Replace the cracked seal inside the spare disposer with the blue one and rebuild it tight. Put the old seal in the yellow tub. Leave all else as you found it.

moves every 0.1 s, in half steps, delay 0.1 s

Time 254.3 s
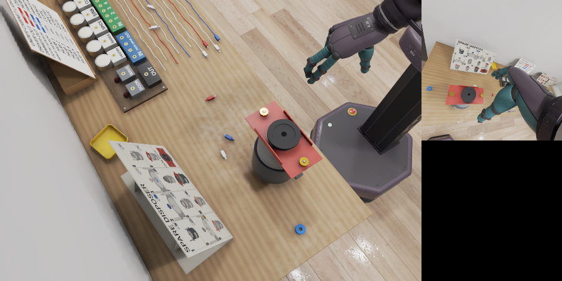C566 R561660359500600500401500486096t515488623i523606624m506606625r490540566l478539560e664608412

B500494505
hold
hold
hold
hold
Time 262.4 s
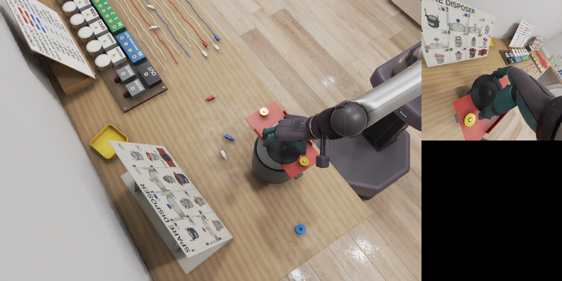C566 R542732345500600501405500532093t515493624i524600625m506600625r490541557l478541552e645681384

R483520378498468500500
R485534392498470500500
R488550411498470502500
R490574427498468502500
R490594435498466502500
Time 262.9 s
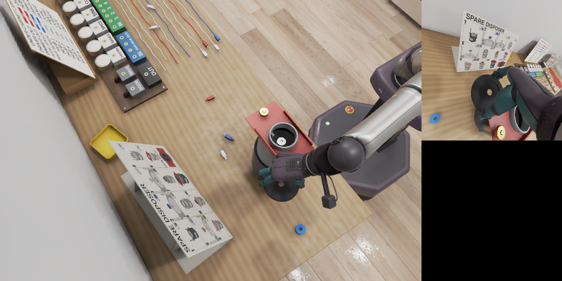C566 R538738320501600500401501511093t515493624i523600625m506600625r490543556l478542551e635693375

R491612439498464500500
R491620441500464500500
R491622443500464500500
R493624443498464500500
R493624445498466500500
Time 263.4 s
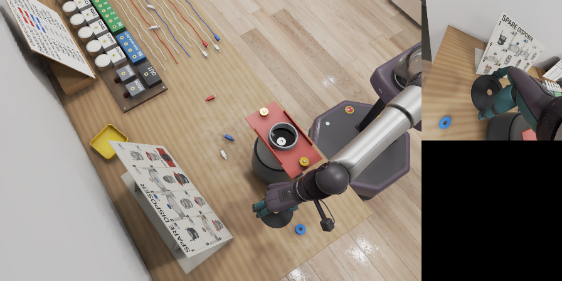C566 R536760306500600501401501486093t515493624i523600625m506600625r490543556l478542551e631701371

R493624447498470500500
R492618451498474502500
R496610459498478502500
R496594474498484502500
R497576488498490500500t500520502m501491500
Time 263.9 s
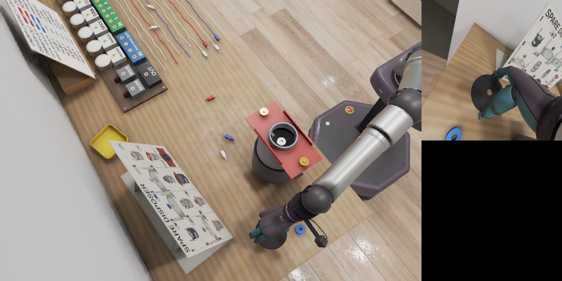C566 R535785295500600500406500465093t515493624i523600625m506600625r490543556l478542551e623715367

R498554496
R500534500
R502518500500498500500
R502506502
hold
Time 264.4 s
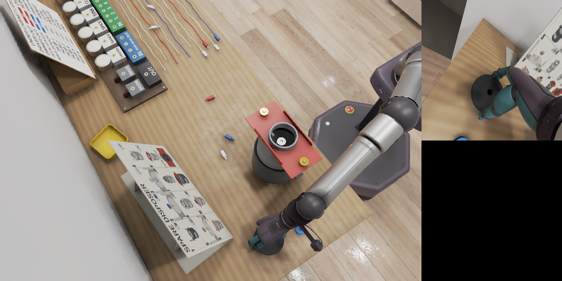C566 R534797293501600500408500461092t515493624i523600625m506600625r490543556l478542551e621721365

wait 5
R500498502
hold
hold
hold
R502498502t499514503i499491502m501493501
R502494502t500505501i500497501m500498500
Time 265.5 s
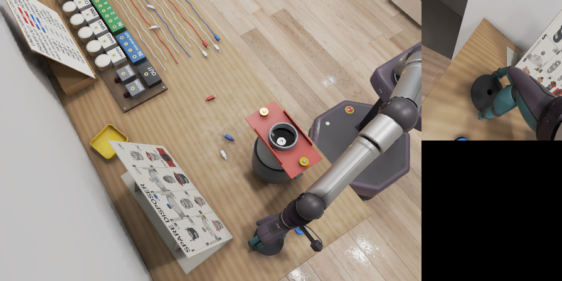C566 R534798293500600500408500460092t515493624i523600625m506600625r490543556l478542551e621721365

R502482502t500499500i500501500m500501500
R502464502t501498500i500503500m500503500
R502452502t500496499i500504499m500505500
R500446502t500497499i500505499m500505500r500498504l500498504
R500462504i500502499m500503500r500499503l500499503
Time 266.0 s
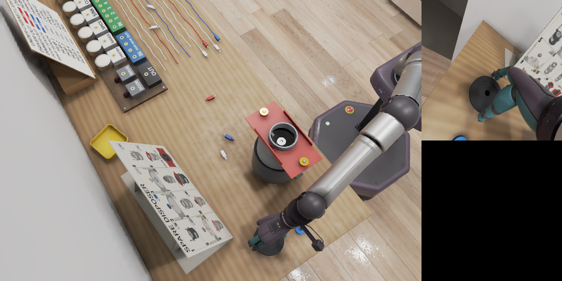C566 R534793293500600500408500460096t515489623i524604625m506604625r490543556l478542551e621719366

Rt500499500i500503499r500498506l501498505
Rr500499504l500500503
Rt500501500r500500504l500500503
R502496502r500500502l500500502
Rr500500502
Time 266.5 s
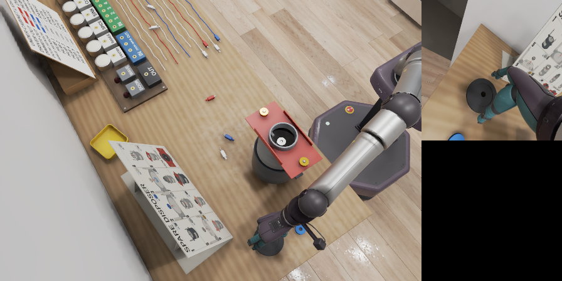C566 R534789293500600500408500460096t515487623i524606624m506607625r490541563l478540557e621718366

Rr500500502l501500501
R502496504t500510502i500494501m500494500r500499502l501499502
R501482512t500516502i500488501m500488500
R500462522i500489500m500488500
R499436534500504500500i500493499m500488500
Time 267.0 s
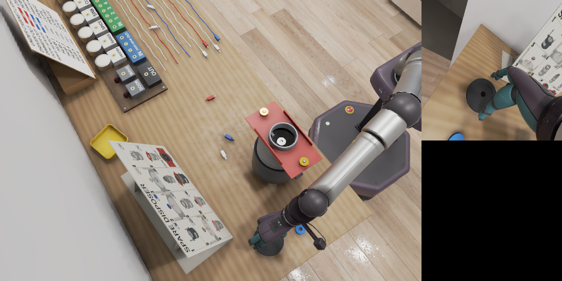C566 R534788293500600500408500460089t515495624i523598627m506600625r490540566l479539559e622717367

R500414544500506500500i500491499m500488500
R499394554500508500500t500502498i500488500m500488500
R499382562500510500500t500508499i500488500m500488500
R498374566500510500500t500510500i500488500m500488500
R498372568500512500500t500511500i500495500m500495500
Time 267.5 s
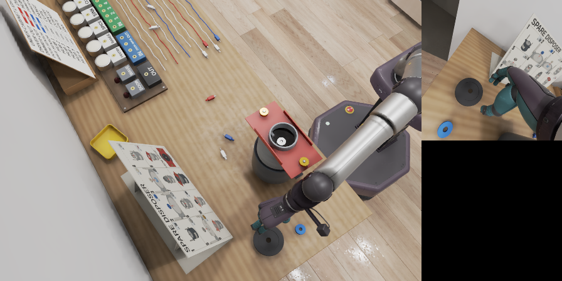C566 R534771302500600500407500464058t515507624i523581625m506581625r490540566l479539560e625704372

R500372570500512500500t500510500i500495500m500496500
R499374574500514500500t500501500i500498500
R499386578500514500500t500506499i500494499m500494499r500501498l500501498
R498404586500514500500t500501500i500499500m500499500r500501500l500501500
R499428600500512498500t501508499i500497500m500497499r500500499l500500499
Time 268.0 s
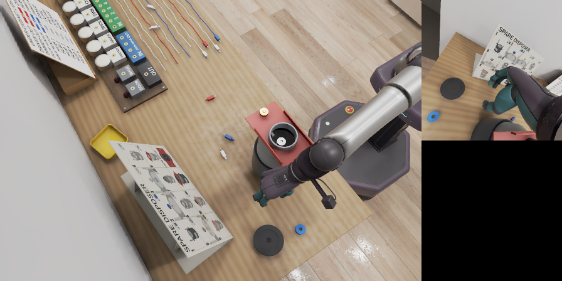C566 R533746316500600499404500473038t515518624i523572625m506572625r490540566l479539559e630691381

R498448614500512498500t500501500i500501500m500502500r500500501l500499501
R497468630502514498500i500501500
R498480638502514500500r500500501
R497486644500514500500
R497490646500514500500
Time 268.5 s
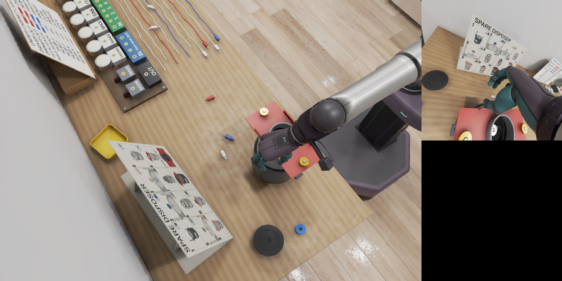C566 R533735339500600500402500482035t515522624i523572625m506572625r490541566l478539559e636680392

R497492646500512500500
R497494644500512500500
R498496638500510500500
R497502626500510500500
R499516600
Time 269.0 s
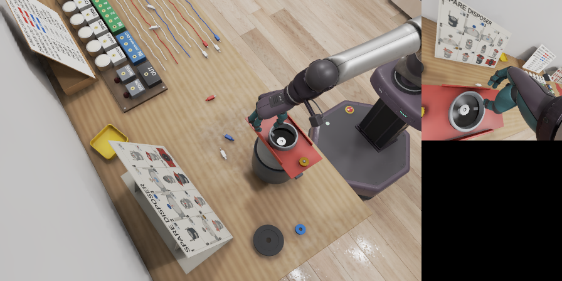C566 R532734368500600499400500491035t515522624i523572625m506572625r490540566l478539560e642672405

R499530574502506500500
R500540544
R500542520
R501538508500500500500
R502532504
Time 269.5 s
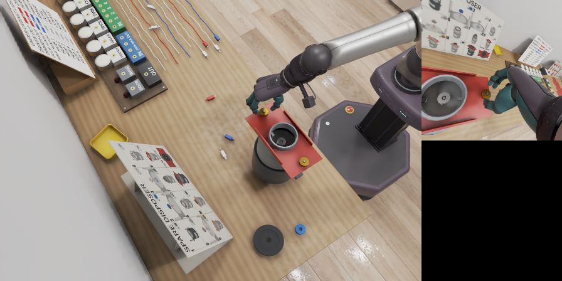C566 R531740383500600500400500494035t515522624i523572625m506572625r490540566l478539560e643670410

R502520502
hold
hold
hold
hold
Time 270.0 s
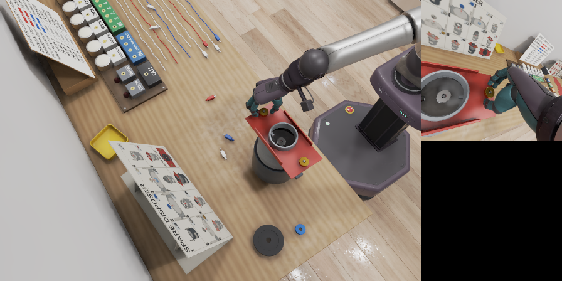C566 R531744383500600500400500494035t515522624i523572625m506572625r490540566l478539560e642671409

hold
Rt500504500i500496500m500496500
hold
Rt500504500i500496500m500496500
Rt500503500i500496500m500496500
Rt500503500i500496500m500496500
Rt500503500i500496500m500496500
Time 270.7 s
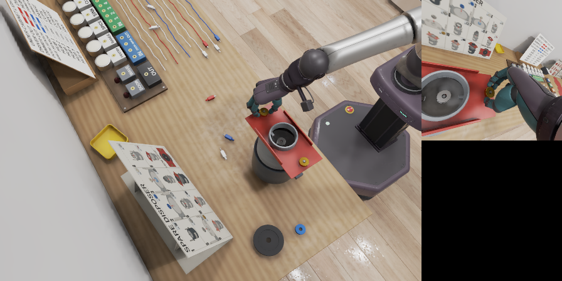C566 R531744383500600500400500494026t515526624i523567625m506567625r490540566l478539560e642671409

Rt500503500i501500500m500496500
Rt500499500m500498500
Rt501510497i499494498m500496498r500500499l500501499
Rt502520494i498489497m500492496r500500497l501500497
R502498502500496500500t501514496i499493498m500495497l501501497
R502498502500480500500t501515496i499492498m500494498r500500497
R500498502500462500500t502518494i498491497m500492497r500500497l501500498
R500498502500446500500t502520494i498490497m500491497r500500497l500500498
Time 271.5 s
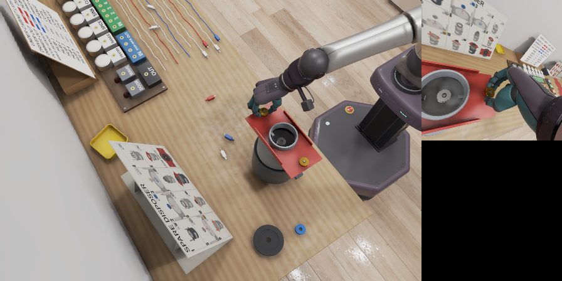C566 R532744383500600500400500491019t515529624i524564625m506563624r490540563l479540557e642670410

R500498502500440500500t501521493i498489497m500490496r500500497l500500498
R502498502498438500500t501522493i499488497r500500497l500500498
R502498502498436500500t501524492l500501498e470506540
R502498502498436502500t502527490i498486495m499489495r500501498l500501498
R502498500498436502500t502529489i497485495m499487495
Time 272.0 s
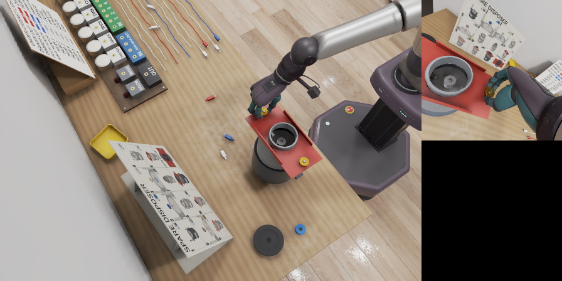C566 R531744383501600500412501453018t516530624i525564625m506563625r491540559l479540553e637670419

R502498500500436502500r499501498l500501499
R500498502500440500500r499501499l500501499
R500498502500456500500
Rr500502499
hold
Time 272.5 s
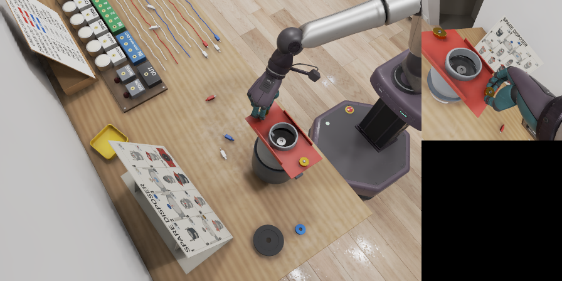C566 R531744383500600500439500421017t516530624i524563625m505562625r490542557l478542551e630673425

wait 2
Rt500528488
Rt500524491i498487496m500490496
Rt500510497i499495498m500496498
R502496500t500499500i500501500m500501500
Rt500497500i500503500m500503500
R502496502t500496500i500504500m500504500
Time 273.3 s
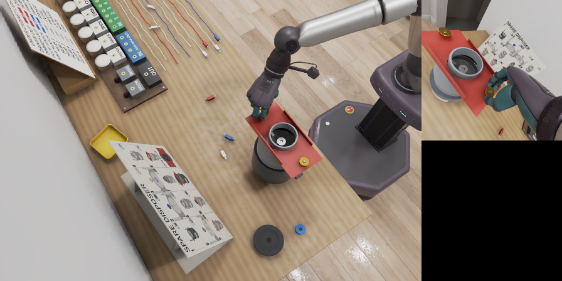C566 R531744383500600500442500418020t517529624i524564625m505563625r490543556l478542551e629674426

R490498519t499492500i499508500m500509500r500498503l500499501
R477498538t499494500i499506500m501507500r500497504l501498505
R480500546r500498507l500499504
R499500538t499500500l500499503
R521500510r500500504l500500502
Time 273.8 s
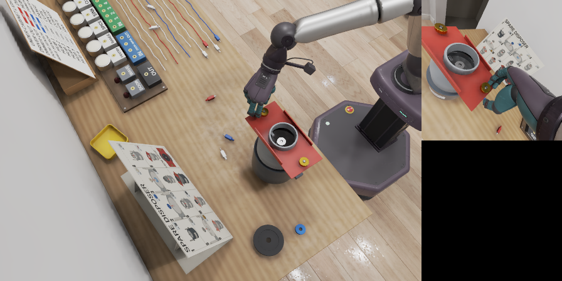C566 R529744387500600500442500418036t516521624i524573625m506572625r490540561l478540555e627675427

R538498479
R551500464i500497500r500500502l500500502
R564500461r500500502
R532500475i501491499l500500502
R487500487i501493499l501500501
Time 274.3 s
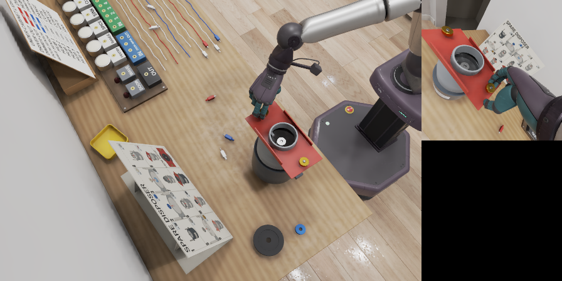C566 R534743385500600500442500419040t515521624i523576626m505578626r490540565l478540558e632672427

R453500510i500499500m501491499l501500501
R443500535i500502500m501493499
R464500545
R495498538m500501500
R521498510
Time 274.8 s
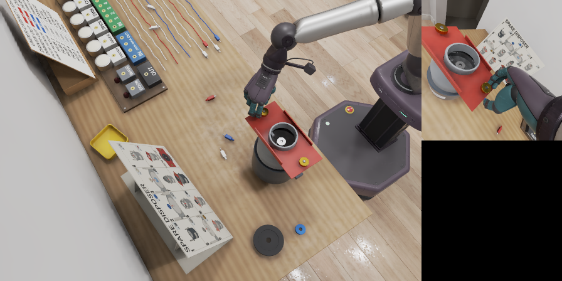C566 R529744387500600500442501418035t515521624i524573625m507570625r490540566l479540559e627675427

R538498479
R551500466i500496500
R564500461i501493500
R533500473i501490499
R489500483i500492499
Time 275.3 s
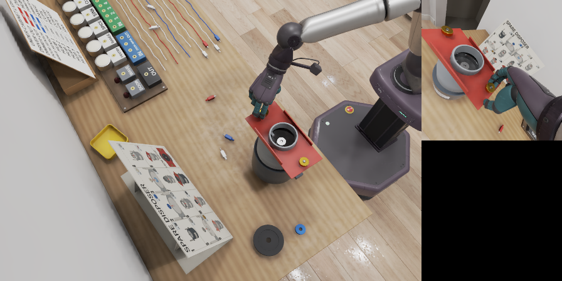C566 R534743385500600500442500419040t515522624i524577626m505578626r490540566l479540559e632672427

R465500491i500499500m501491498
Ri500502500m500492498
Rm500497499
Rm500501500
Ri500501500m500502501
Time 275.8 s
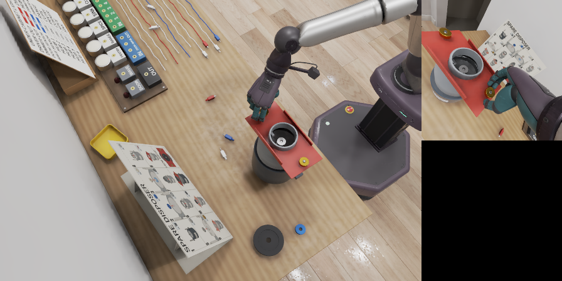C566 R532744383500600500442501418034t515522624i524571625m507570624r490540566l479540559e629674426

Rm500502501
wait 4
R505496510
R514494519
R533494515
R552496505
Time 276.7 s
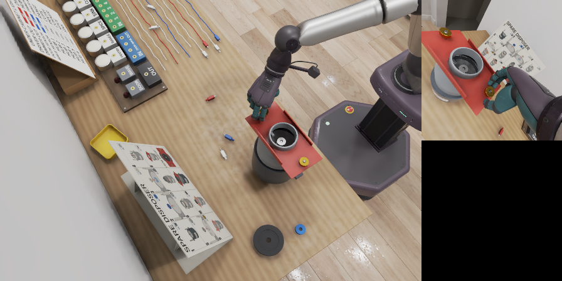C566 R532743384500600500442500418035t515522624i524572625m507572625r490540566l479540559e630673426

R558498503
R555500515m500493498
R531500533m500489498
R502500546m499488497
R470500550m499490497
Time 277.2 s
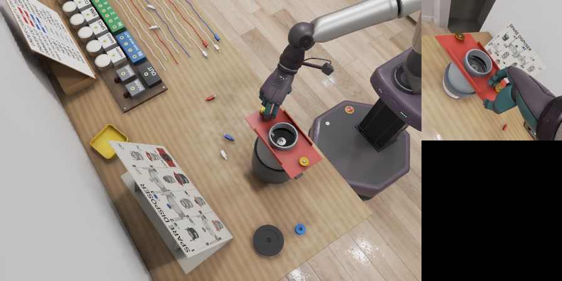C566 R541743386500600500443500418038t515522624i524573625m507577626r490540566l479540559e638669428

R448500548m498492498
R435504532
R439502511m499501501
R451502490m500505502
R470502471i500507502m501506502
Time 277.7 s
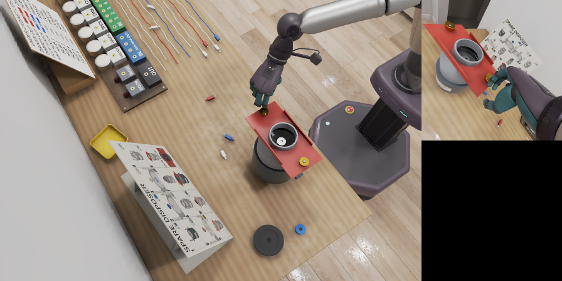C566 R533743393500600500443500418030t515522624i524567624m506566623r490540566l479540559e631672430

R502500458i500508501
R530498454i500505501
R554496459
R569498468
R567498490i501495499
